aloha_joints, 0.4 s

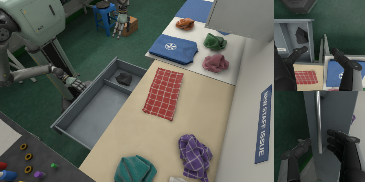R joints -21 27 -72 106 71 -10 11, 301 -104 687, 90 1 -44, 44 2 90, 40, tips 0 -30 145, 23 27 147, 0 27 146, -23 28 147. L joints 124 67 -122 119 -81 14 44, 434 353 960, -1 -7 -100, 9 99 -7, 60, tips 0 39 145, 23 -103 129, 0 -38 146, -23 -103 129. Torso joints 707. Base. Camera 1028 -470 1592, -32 50 -81, 87 48 -4
[2.161, 1.172, -2.134, 2.076, -1.413, 0.239, 0.768, 0.47, 0.000, 0.039, 0.145, 0.023, -0.103, 0.129, 0.000, -0.038, 0.146, -0.023, -0.103, 0.129, -0.366, 0.469, -1.255, 1.844, 1.240, -0.169, 0.187, 0.31, 0.000, -0.030, 0.145, 0.023, 0.027, 0.147, 0.000, 0.027, 0.146, -0.023, 0.028, 0.147, 0.707, 0.000, 0.000, 0.000]

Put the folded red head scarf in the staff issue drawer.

[2.155, 1.137, -2.138, 2.053, -1.410, 0.259, 0.499, 0.48, 0.000, 0.040, 0.145, 0.023, -0.103, 0.129, 0.000, -0.038, 0.146, -0.023, -0.102, 0.129, -0.433, 0.497, -1.213, 2.000, 1.206, -0.196, 0.061, 0.32, 0.000, -0.030, 0.145, 0.023, 0.027, 0.147, 0.000, 0.027, 0.146, -0.023, 0.028, 0.147, 0.706, 0.000, 0.000, 0.000]
